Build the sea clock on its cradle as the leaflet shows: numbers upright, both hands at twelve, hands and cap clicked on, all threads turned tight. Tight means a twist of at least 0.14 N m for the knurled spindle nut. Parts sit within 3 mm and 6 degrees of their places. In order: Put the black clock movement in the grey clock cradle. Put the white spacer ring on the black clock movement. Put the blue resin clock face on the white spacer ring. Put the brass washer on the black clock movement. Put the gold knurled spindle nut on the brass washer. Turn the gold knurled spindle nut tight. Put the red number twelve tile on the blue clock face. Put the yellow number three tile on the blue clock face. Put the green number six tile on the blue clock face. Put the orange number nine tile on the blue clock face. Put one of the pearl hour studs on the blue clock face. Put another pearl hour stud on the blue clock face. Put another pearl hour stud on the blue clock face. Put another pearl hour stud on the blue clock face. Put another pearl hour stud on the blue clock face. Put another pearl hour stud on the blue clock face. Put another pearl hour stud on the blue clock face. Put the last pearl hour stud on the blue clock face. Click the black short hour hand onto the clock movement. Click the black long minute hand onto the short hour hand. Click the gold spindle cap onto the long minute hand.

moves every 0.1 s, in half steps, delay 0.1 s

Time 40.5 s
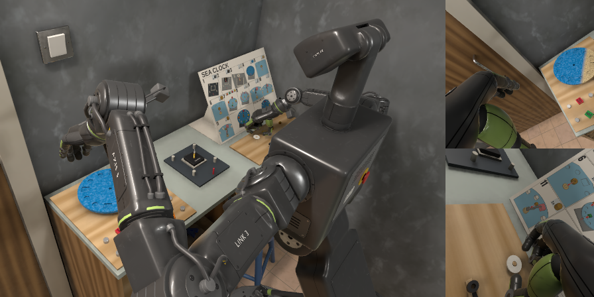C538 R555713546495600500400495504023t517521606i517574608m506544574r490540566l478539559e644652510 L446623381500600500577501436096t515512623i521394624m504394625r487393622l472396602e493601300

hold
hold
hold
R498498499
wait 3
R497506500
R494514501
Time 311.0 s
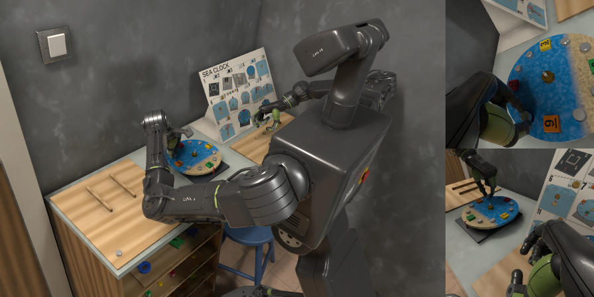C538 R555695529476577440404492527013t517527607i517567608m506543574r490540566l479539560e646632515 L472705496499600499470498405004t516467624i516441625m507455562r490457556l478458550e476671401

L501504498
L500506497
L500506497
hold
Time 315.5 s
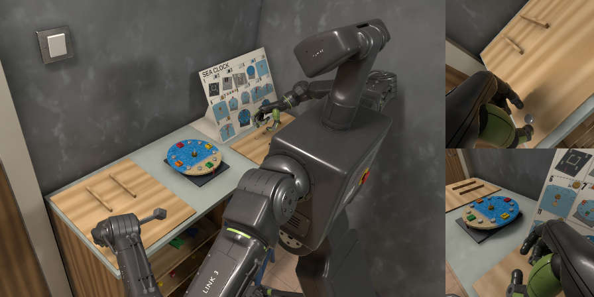C538 R555695529476577440404492527013t517527607i517567608m506543574r490540566l479539560e646632515 L444710395500600500558500419015t515475624i515432625m507456574r490460566l479461560e491659307

L498518499
L498514499
L501508498
hold
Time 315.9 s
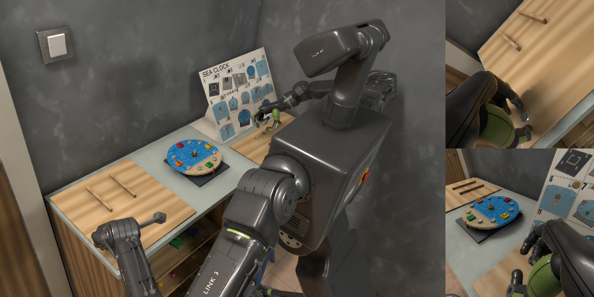C538 R555695529476577440404492527013t517527607i517567608m506543574r490540566l479539560e646632515 L444713395500600500558500419015t515475624i515432625m507456574r490460566l479461560e492661308

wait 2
Lt500496500i500504500
hold
Lt500496500i500504500
Lt500496500i500504500
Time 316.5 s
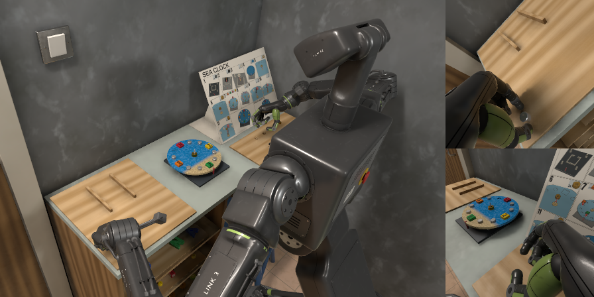C538 R555695529476577440404492527013t517527607i517567608m506543574r490540566l479539560e646632515 L444713395500600500558500419011t515472624i515435625m507456574r490460566l479461560e492661308

Li500504500
Lt500496500i501504500
Lt500496500i501504500
Lt499500500i500501500
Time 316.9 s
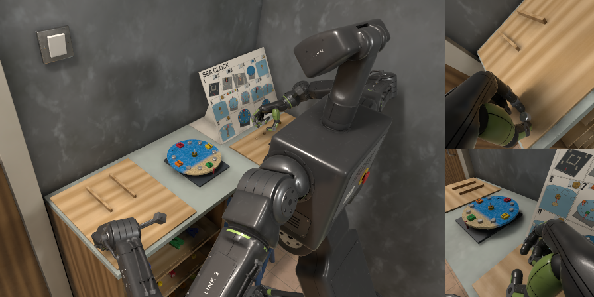C538 R555695529476577440404492527013t517527607i517567608m506543574r490540566l479539560e646632515 L444713395500600500558500419006t515468624i516439625m507456574r490460566l479461560e492661308

Lt500496498i500505498m500500499r500500499l500500499
L498500499t501491497i501510497m500500497r500500497l500500497
Lt502487496i502511496
Lm500500497r500500497l501500497
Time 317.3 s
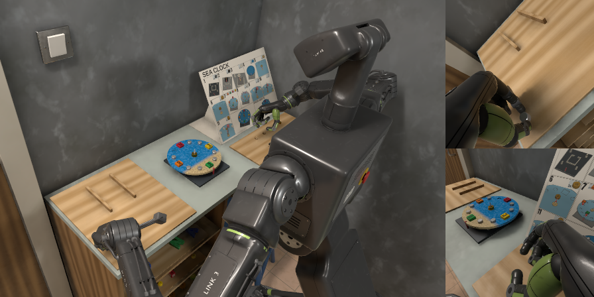C538 R555695529476577440404492527013t517527607i517567608m506543574r490540566l479539560e646632515 L444713395500600500558500419004t515468624i516441625m507456573r490460565l479461559e492661308

L500486500i502511496m500500497r500500497l501499497
L503464500m500500497
L506448515498502499500m500500497r499500497l500500498
L511442540m500500497r499500497l500500498
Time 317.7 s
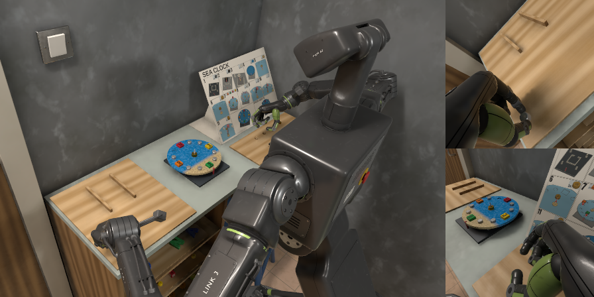C538 R555695529476577440404492527013t517527607i517567608m506543574r490540566l479539560e646632515 L444711395500600500558500419003t515467624i516441625m507456570r491460561l479460555e492660307

L517454568500500500500
L523478589m500500497r500499498l500499498
L524492600
L524494603m500500497r500499498
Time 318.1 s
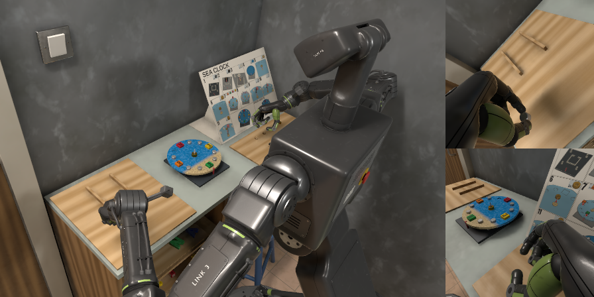C538 R555695529476577440404492527013t517527607i517567608m506543574r490540566l479539560e646632515 L448701409500600500558500418003t515467624i516441625m507456566r490460558l479460553e483663316

L525494606
L526494604m500499498r500499499l500499499
L526496604
L527496602
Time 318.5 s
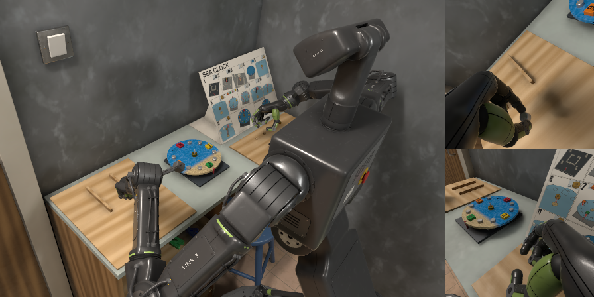C538 R555695529477577440404492527013t517527607i517567608m506543574r490540566l479539560e646632515 L453701432500600499557499418004t515467624i516441625m507455563r490459557l478459551e477677341

L526496601r500498499
L526494601
L526494601
L526496601
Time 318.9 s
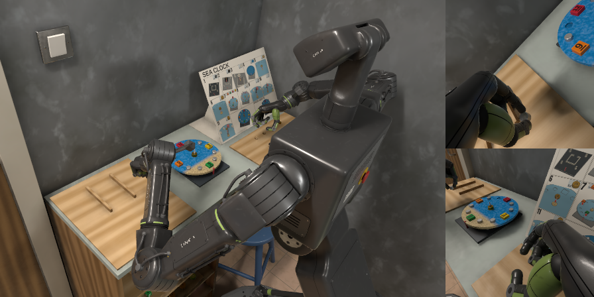C538 R555695529477577440404492527013t517527607i517567608m506543574r490540566l479539560e646632515 L459700455500600499557499418004t515467624i516441625m507455563r490457556l478459551e476682365

L526496601
L526496601
L527496602
L527496602
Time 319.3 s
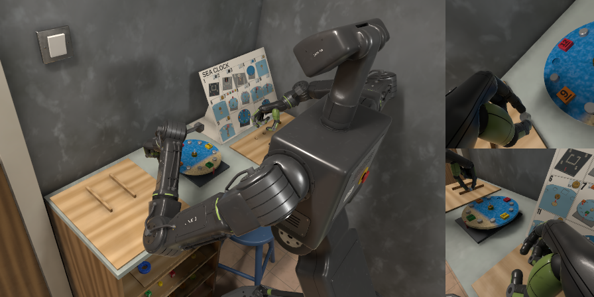C538 R555695529476577440404492527013t517527607i517567608m506543574r490540566l479539560e646632515 L465700478500600499557499418004t515467624i516441625m507455563r490457556l478459551e479681388

L524496597503498500500
L520500589
L517512568e520476555
L511526540e504482527
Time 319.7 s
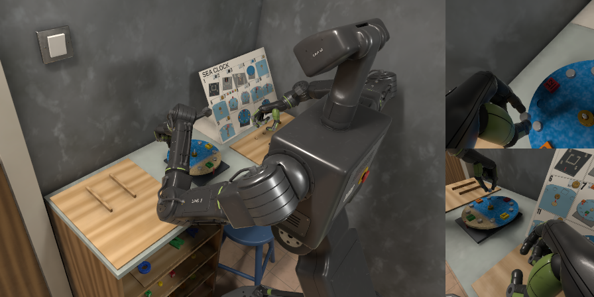C538 R555695529476577440404492527013t517527607i517567608m506543574r490540566l479539560e646632515 L470700500501600499558499418004t515467624i516441625m507455563r490457556l478459551e485675407

L504528514t503488497i501510497e495492506
L500514500
hold
hold
